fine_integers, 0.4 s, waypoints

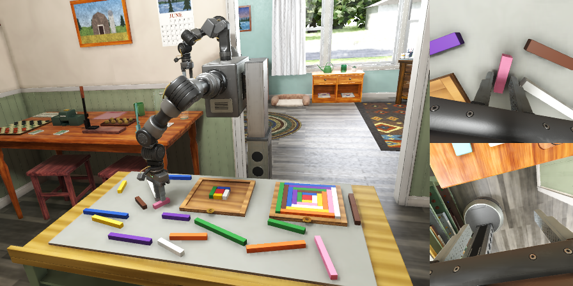R 414 -350 398, 0 0 -100, 0 -100 0, 110. L 223 616 56, 1 0 -100, 86 -52 0, 28. Base. Camera -364 1639 711, 28 -89 -35, -96 -27 -8
41360,-34966,39785,31415,-5,6,11000,22316,61583,5622,27346,15436,106,2811,0,0,0

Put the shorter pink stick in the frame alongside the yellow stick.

41399,-34946,39771,31413,-6,3,11000,22510,61546,3961,27356,15442,-32,2810,-8,0,2
